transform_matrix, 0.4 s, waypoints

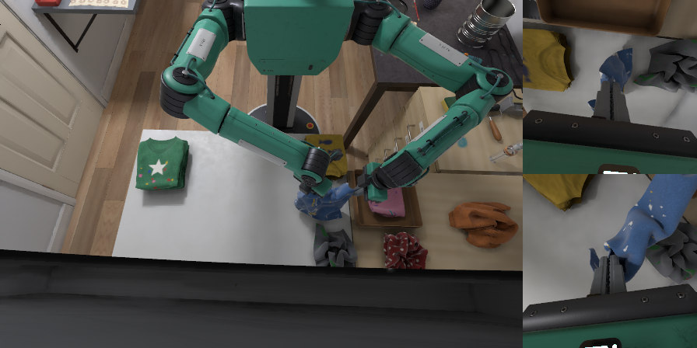R 598 68 170, -1 15 -99, 66 75 11, 2. L 604 216 172, -1 -21 -98, 100 -9 0, 2. Base. Camera 865 -85 970, -37 -2 -93, -2 100 -1
right matrix: -0.754 0.657 -0.011 0.598 0.648 0.746 0.152 0.068 0.108 0.107 -0.988 0.170; gripper: 0.002
left matrix: 0.087 0.996 -0.015 0.604 0.974 -0.088 -0.207 0.216 -0.207 0.003 -0.978 0.172; gripper: 0.002
base: 0.000 0.000 0.000

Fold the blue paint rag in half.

right matrix: -0.573 0.819 -0.020 0.601 0.793 0.561 0.235 0.041 0.204 0.119 -0.972 0.222; gripper: 0.000
left matrix: 0.045 0.999 -0.009 0.604 0.960 -0.046 -0.277 0.195 -0.277 0.003 -0.961 0.224; gripper: 0.001
base: 0.000 0.000 -0.001
